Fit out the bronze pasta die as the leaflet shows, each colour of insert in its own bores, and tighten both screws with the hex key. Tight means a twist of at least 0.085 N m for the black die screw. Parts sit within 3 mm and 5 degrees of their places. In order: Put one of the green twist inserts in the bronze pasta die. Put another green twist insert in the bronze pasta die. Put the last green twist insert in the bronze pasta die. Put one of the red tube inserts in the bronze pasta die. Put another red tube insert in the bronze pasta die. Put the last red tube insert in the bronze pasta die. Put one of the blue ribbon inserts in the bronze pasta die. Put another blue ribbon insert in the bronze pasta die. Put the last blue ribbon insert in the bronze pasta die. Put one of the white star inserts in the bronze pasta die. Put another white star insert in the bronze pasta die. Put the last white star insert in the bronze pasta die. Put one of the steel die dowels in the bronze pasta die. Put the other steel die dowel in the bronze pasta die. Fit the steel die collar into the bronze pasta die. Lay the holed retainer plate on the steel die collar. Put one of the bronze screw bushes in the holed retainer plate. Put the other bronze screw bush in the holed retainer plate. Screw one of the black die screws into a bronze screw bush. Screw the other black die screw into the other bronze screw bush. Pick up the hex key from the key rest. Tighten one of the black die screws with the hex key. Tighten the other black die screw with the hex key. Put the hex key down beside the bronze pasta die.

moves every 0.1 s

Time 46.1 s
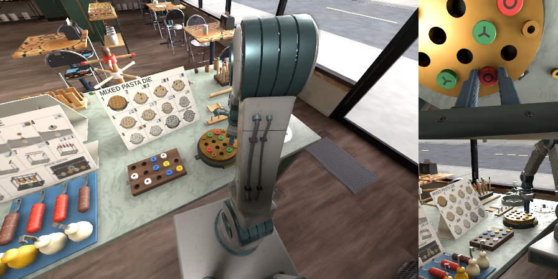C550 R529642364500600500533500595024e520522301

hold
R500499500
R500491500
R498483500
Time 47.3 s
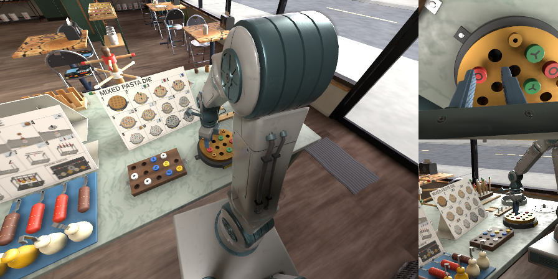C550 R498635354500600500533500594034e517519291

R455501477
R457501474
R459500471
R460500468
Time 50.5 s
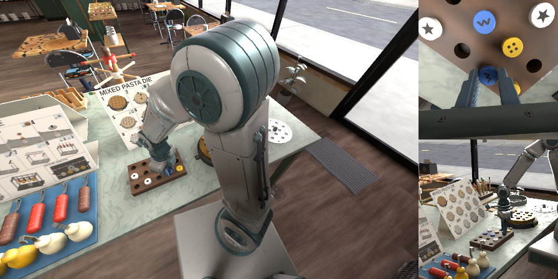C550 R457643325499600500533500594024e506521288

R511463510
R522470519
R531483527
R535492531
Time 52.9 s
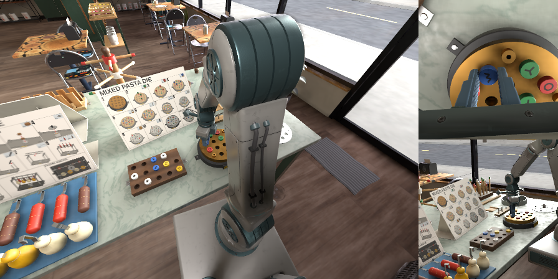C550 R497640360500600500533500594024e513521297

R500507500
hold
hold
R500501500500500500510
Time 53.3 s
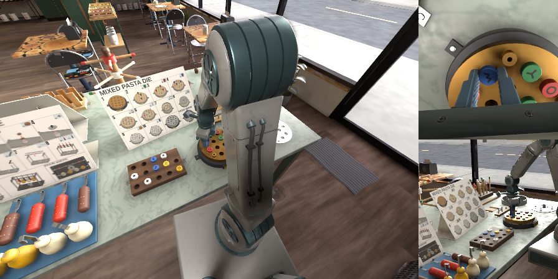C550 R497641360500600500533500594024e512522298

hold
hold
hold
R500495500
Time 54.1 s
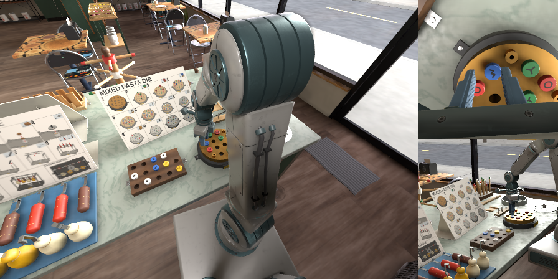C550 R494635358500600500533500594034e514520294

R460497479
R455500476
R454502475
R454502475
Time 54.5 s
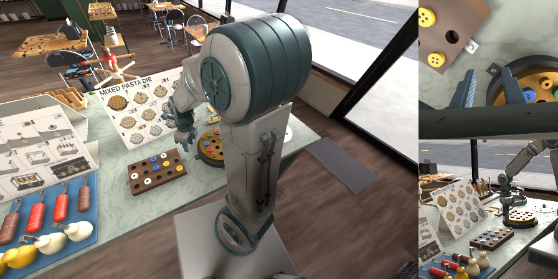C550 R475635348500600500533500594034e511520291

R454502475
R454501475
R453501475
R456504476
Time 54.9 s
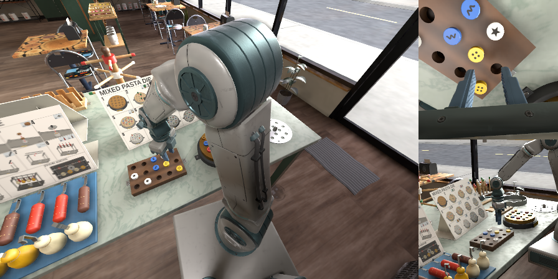C550 R455635337500600500533500594034e504521290

R460507479
R471510485
R485515492
R496514497
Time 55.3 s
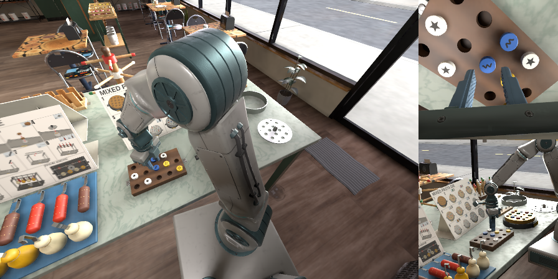C550 R442640331500600500533500594034e496524292

R500508500
hold
hold
hold
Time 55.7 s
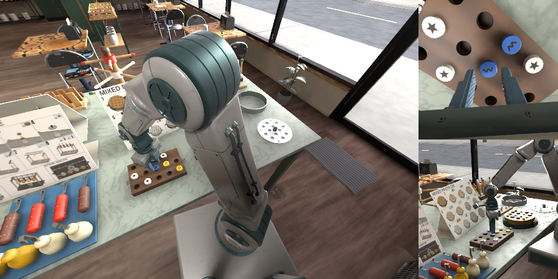C550 R442642330500600500533500594034e495525293

R500504500
R500509500
R500511501
R501510501
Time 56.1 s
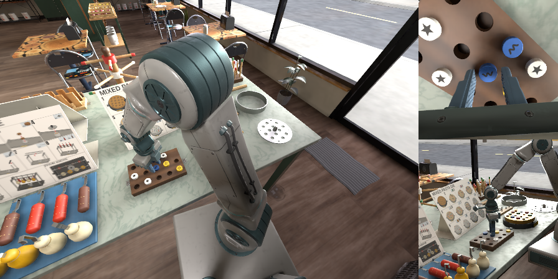C550 R442646331500600500533500594034e494526294

R501507500
R500505500
hold
hold
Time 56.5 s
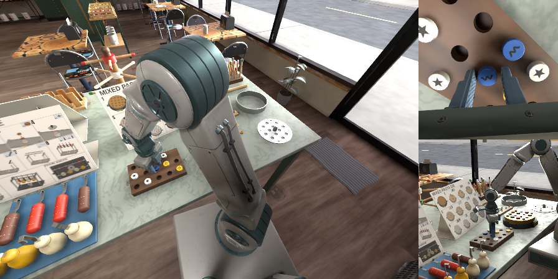C550 R442648331500600500533500594034e492526295

R500499500500500500476
hold
hold
hold
R500498500
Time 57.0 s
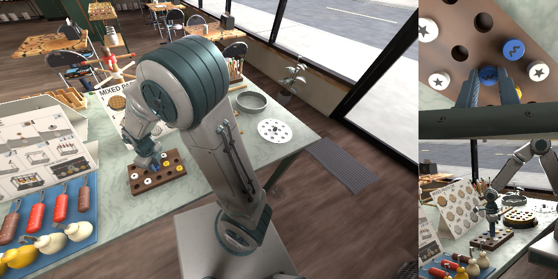C550 R442647331500600500533500594024e492526295

R500490500
R502480500
R510468503
R520461507
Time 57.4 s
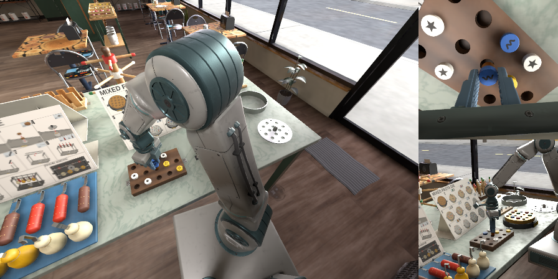C550 R444639331499600500533500594024e498524292

R533470512
R544485516
R550495518
R551497519
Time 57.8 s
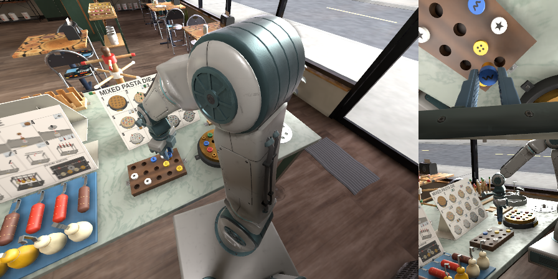C550 R461631337499600500533500594024e511520287

R550498519
R550498518
R551498518
R551497518500500500500
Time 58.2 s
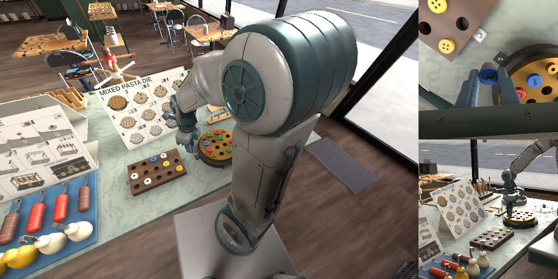C550 R484630345499600500533500594024e518518284

R550498518
R549498518
R544502516
R537507513
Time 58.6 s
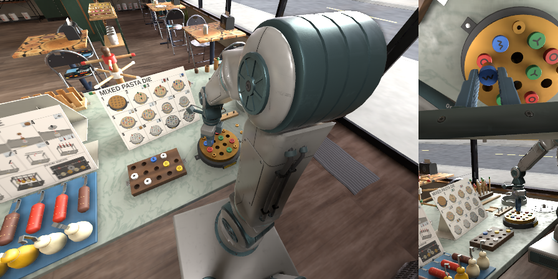C550 R505629353499600500533501594024e522518285

R522513508
R508516503
R501511501
hold
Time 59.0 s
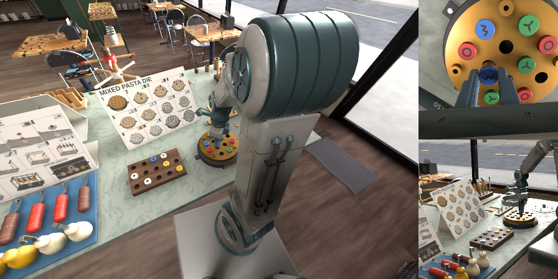C550 R511635355500600500533500594024e521519289

hold
hold
R500502500
R500505500
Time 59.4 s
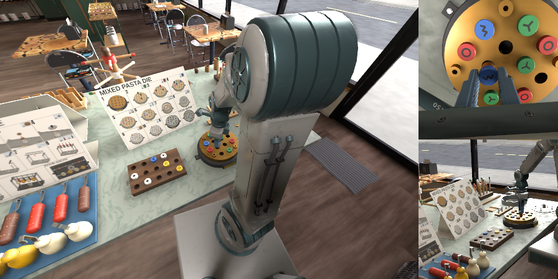C550 R511635355500600500533500594024e520519290

R500509500
R500511500
R501512499
R501511499
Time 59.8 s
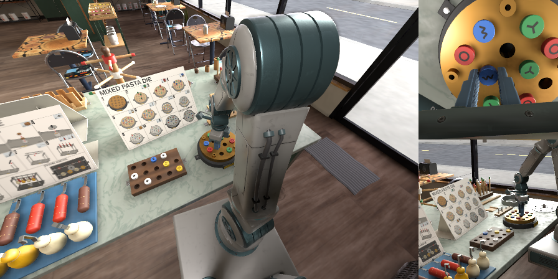C550 R511640355500600500533500594024e519520293

R500506500
Re495500501
hold
hold
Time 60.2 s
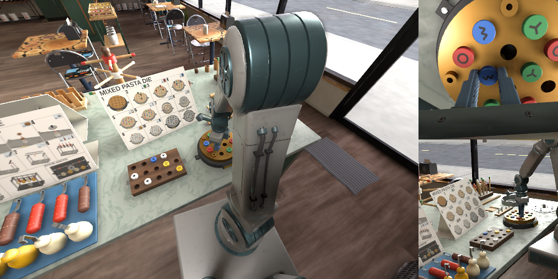C550 R511642355499600500533500594024e517520294

hold
R500500500500500500510
hold
hold
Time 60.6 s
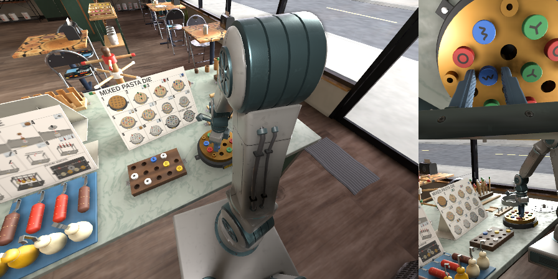C550 R511642355500600500533500594034e517520294

hold
R500499500
R500491500
R498483500
R487482497
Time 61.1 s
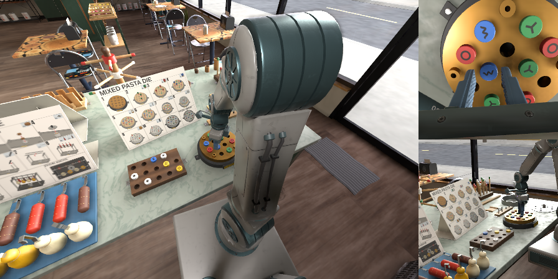C550 R510637355499600500533500594034e519519291

R473487495
R460494493
R452499491
R449501490
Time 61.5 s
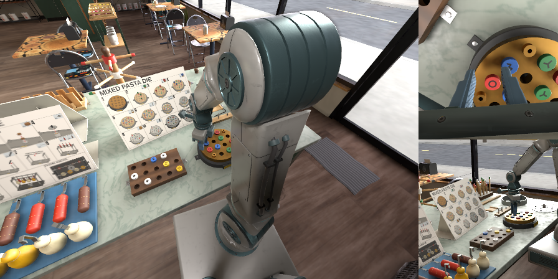C550 R491635351500600500533500594034e517519289

R448502490
R448502490
R448502490
R448501490
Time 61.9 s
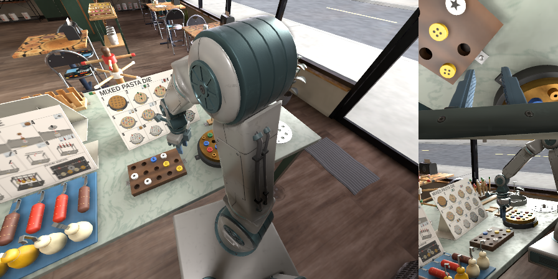C550 R468635347500600500533500594034e509521291

R448501490
R448501490
R449502491
R453505491
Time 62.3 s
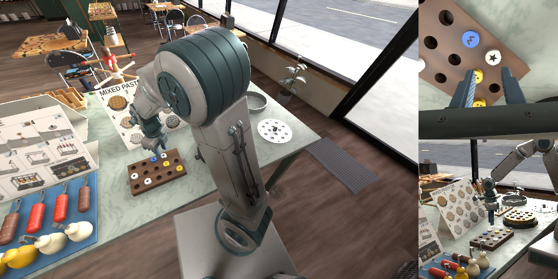C550 R446636343500600500533500594034e498524294

R460508492
R475513495
R490516499
R498511500
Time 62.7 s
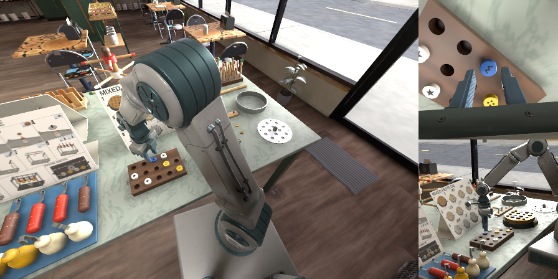C550 R437642341500600500533500594034e490528297

R500504500
hold
hold
R501504500
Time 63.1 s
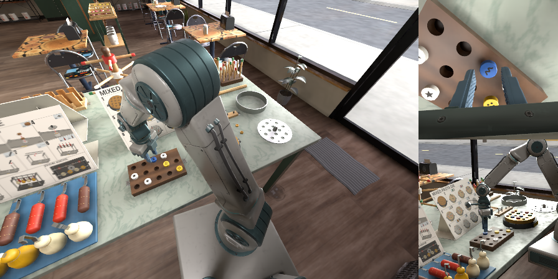C550 R436642341499600500533500594034e489528298

R501509500
R501511500e492504500
R500511500e492503500
R500507500e496502501
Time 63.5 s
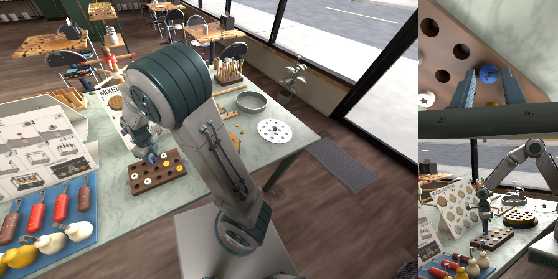C550 R437647341499600500533500594034e487530298

R500504501e498501501
Re499501500
hold
hold
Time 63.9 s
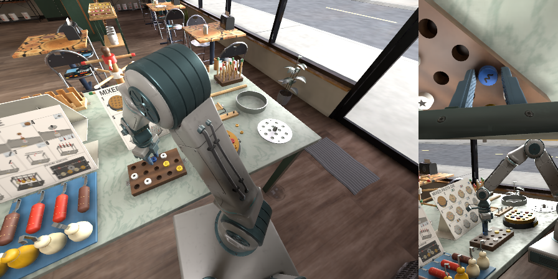C550 R437647341499600500533500594034e486530298

R501500500500500500476
hold
R500500500
hold
R500498500
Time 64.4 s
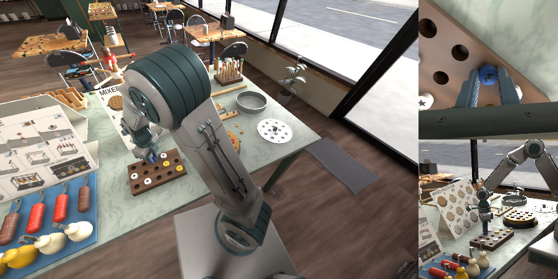C550 R437648341499600500533500594025e486530298

R500490500
R501480500
R508468503
R518462507
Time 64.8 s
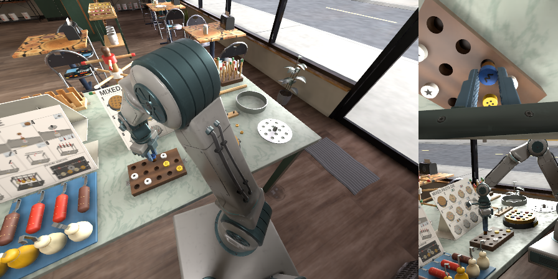C550 R438639342499600500533500594025e491527296

R532471512
R543485515
R547494517
R549497518
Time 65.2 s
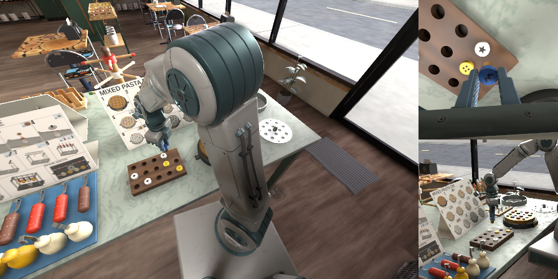C550 R455631348499600500533500594025e503522293

R549498518
R549498518
R549498518
R549498518
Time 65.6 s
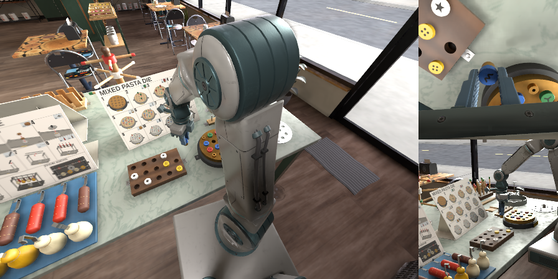C550 R477630356499600500533500594025e511521292

R549499518
R549498518
R549498518
R549498518
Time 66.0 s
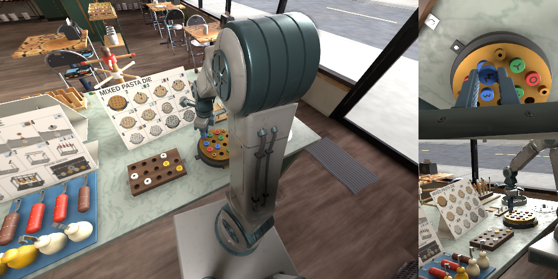C550 R498629363499600500533501594025e516520294

R549498518
R548499518
R543503515
R534508512
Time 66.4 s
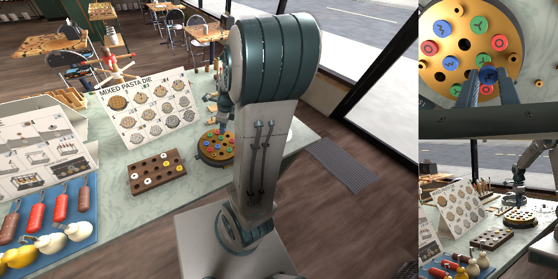C550 R519630371499600500533501594025e518521298

R520513507
R508516503
R502511501
hold
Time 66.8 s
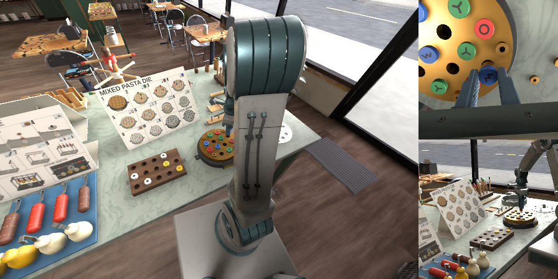C550 R525635373500600500533500594025e518523304

hold
hold
R500502499
R500505499e496501502
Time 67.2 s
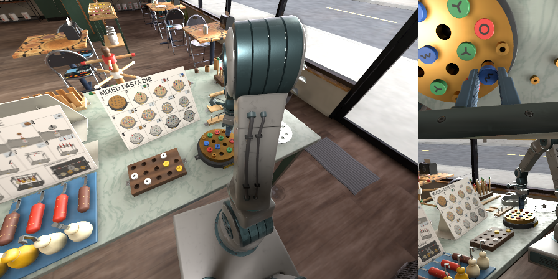C550 R525636372500600500533500594025e518523304

R500509499e495502505
R500511500
R501511500
R500511500
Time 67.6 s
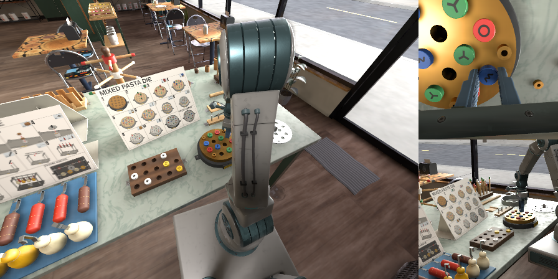C550 R525641372500600500533500594025e516524307

R500507500
hold
hold
R500500500500500500510
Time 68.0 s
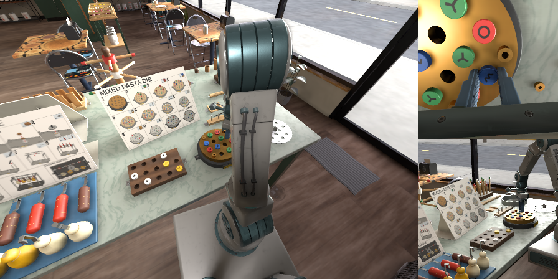C550 R525642372500600500533500594027e516524308

hold
hold
hold
R500495500
R500487500
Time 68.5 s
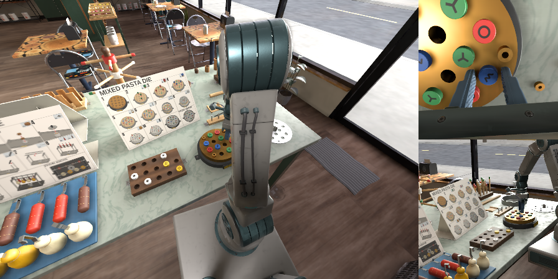C550 R525641372500600500533500594035e516524307

R494482498
R484484495
R471489490
R460496486
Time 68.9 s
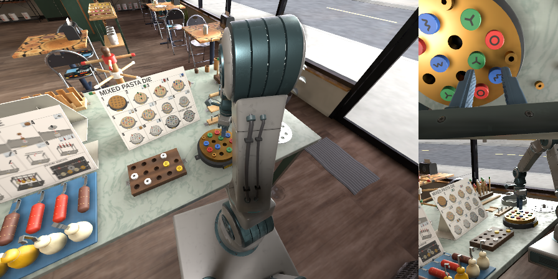C550 R518634370500600500533500594035e517522301

R454500484
R452501483
R452501483
R452501483
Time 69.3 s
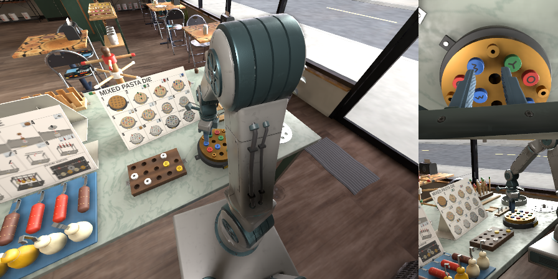C550 R497635363500600500533500594035e513521296

R452501484
R452501484
R452501483
R452501483
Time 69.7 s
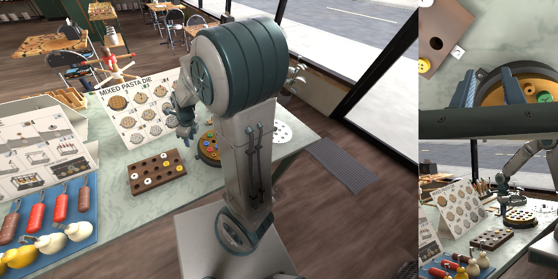C550 R476635356500600500533500594035e508522295

R452501484
R453501484
R455503484e478505499
R460507486
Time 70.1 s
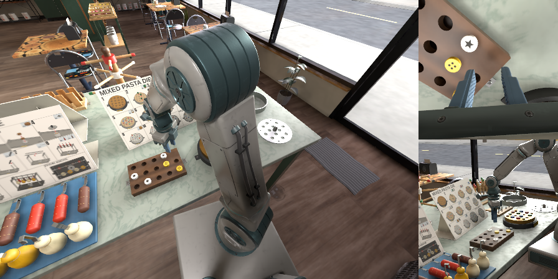C550 R455636349500600500533500594035e499524295

R471511490
R486515495
R496513498
R500507500
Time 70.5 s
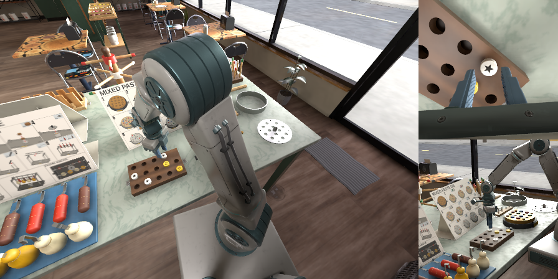C550 R447642346500600500533500594035e493527297

hold
R500500500
hold
R500502500
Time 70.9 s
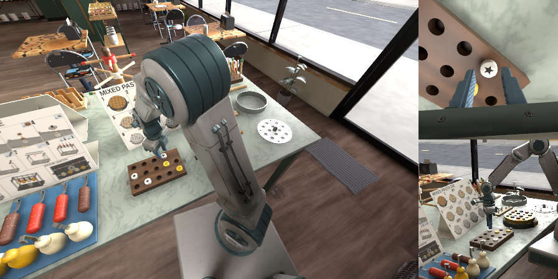C550 R447642346499600500533500594035e493527297

R501507500
R501511500
R501511501
R500509501501500500500
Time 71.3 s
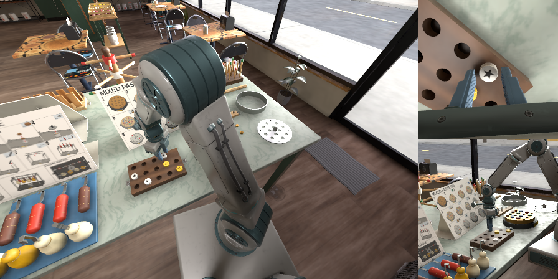C550 R447646346499600500533500594035e491528299

R500506500
hold
hold
R500500500500500500475
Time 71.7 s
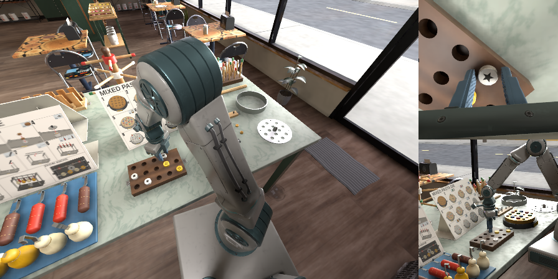C550 R447648346499600501533500594035e490528299

hold
hold
hold
R500498500
R500490500
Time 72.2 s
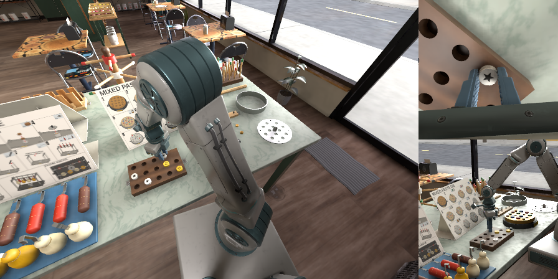C550 R447647346499600501533500594024e490528299

R502479501
R510467503
R520461506
R535471510
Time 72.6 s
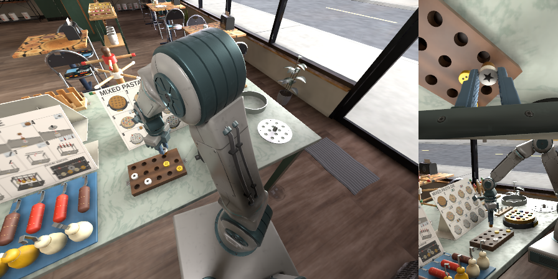C550 R451635348499600501533499594024e499524294

R546486514
R551494516
R552496516
R552497515
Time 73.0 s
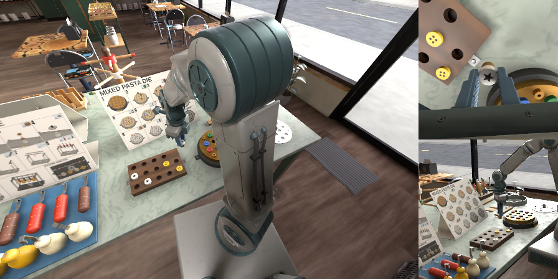C550 R473630354499600501533500594024e509521292

R552498515
R552498516
R551498515
R545502514
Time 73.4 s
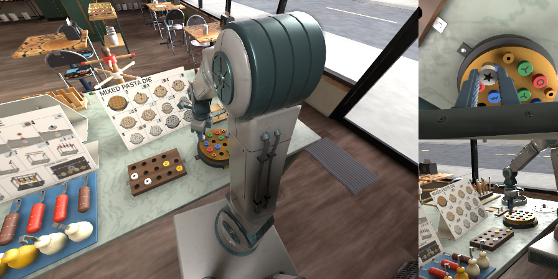C550 R496629360499600501533500594024e516520291

R538506511
R523513507
R509516503500500500500
R502511501
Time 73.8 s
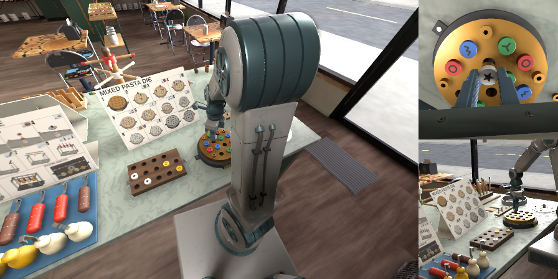C550 R507634364499600500533500594024e516521296

hold
hold
hold
R499503500
